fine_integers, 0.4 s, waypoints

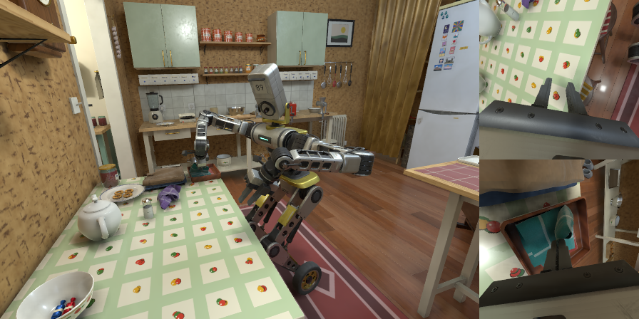R 403 -241 817, -13 -60 -79, -15 -77 62, 2. L 430 340 870, 41 -44 -80, -86 9 -50, 29. Base. Camera 796 983 1268, -45 -84 -31, -87 48 -4
40255,-24087,81691,24698,-2376,-956,219,43017,34030,87030,-18383,22828,-9775,2909,0,0,0

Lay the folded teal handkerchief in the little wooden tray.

40541,-22931,79836,23859,-2264,-1028,0,43007,33994,87029,-18384,22831,-9792,2909,-1,-6,1
